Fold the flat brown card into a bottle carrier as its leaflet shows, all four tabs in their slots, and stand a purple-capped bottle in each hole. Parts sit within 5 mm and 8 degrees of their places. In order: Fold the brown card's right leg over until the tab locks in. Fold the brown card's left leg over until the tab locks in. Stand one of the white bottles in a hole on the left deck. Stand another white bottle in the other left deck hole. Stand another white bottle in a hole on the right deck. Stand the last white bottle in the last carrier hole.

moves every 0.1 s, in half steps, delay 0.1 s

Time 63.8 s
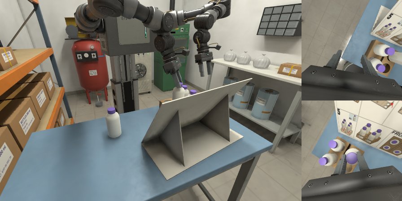C527 R536566418537591483459500409031e465476397 L582566461518595475420499440060e610474515

R500548500
R500552500
R500550500
R498536501
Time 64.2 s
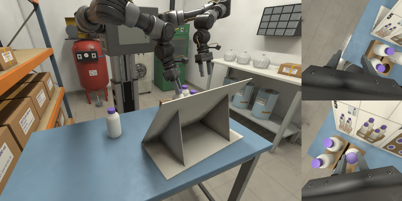C527 R536576418537591483459500409031e466483397 L582566461518595475420499440060e610474515

R498524500500500500529
hold
R500504500
hold
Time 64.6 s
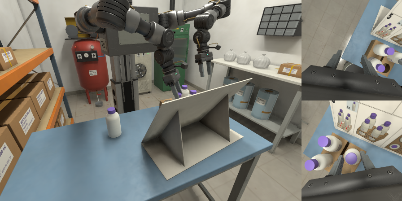C527 R536580418537591483459500409058e467488397 L582566461518595475420499440060e610474515

hold
hold
R492466498500502500500e492466498
R480436491502504500500
R450430478501512502500
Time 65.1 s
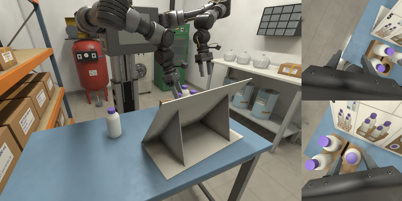C527 R535578418537591483459500409060e466486397 L582566461518595475420499440060e610474515

R418452466501520502500
R397478457501526502500
R390494451503526503500
R388504451503528505500e422488465
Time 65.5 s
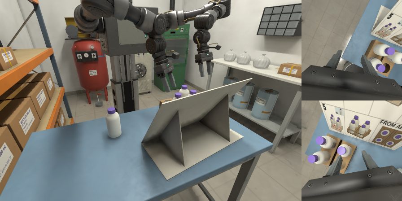C527 R522568412534592480448500414060e456477392 L582566461518595475420499440060e610474515

R388506453503528505500e419488468
R387506455501528504500e418490472
R387504455503528503500e411494475
R388504453503528503500
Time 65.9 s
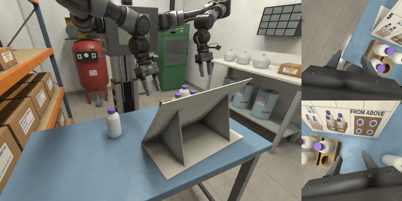C527 R500569403528593476433501425060e440475385 L582566461518595475420499440060e610474515

R388504453503528503500
R386506452501526504500
R390504453501526504500
R397504457501524504500
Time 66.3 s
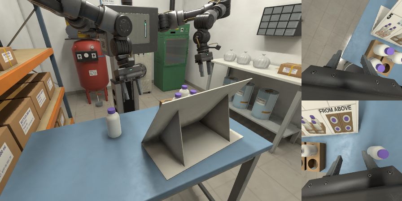C527 R478569394522594473421501439060e420475381 L582566461518595475420499440060e610474515

R410502464503522503500e411502501
R431502471501518502500e431496504
R449502480501514502500
R470502489
